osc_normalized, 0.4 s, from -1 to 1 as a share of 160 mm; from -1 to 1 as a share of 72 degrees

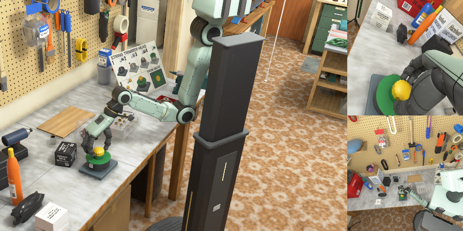R 126 498 107, 1 -1 -100, -2 100 -1, 52, tips 19 20 148, 31 91 150, 8 91 149, -13 48 79. Base. Camera -1136 1157 1128, 66 -56 -50, -60 -80 10

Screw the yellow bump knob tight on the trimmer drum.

[0.000, 0.001, -0.002, 0.004, 0.000, 0.444, 0.11, 0.000, 0.000, 0.000, 0.000, 0.000, 0.000, 0.000, 0.000, 0.000, 0.000, 0.000, 0.006, 0.000, 0.000, 0.000]
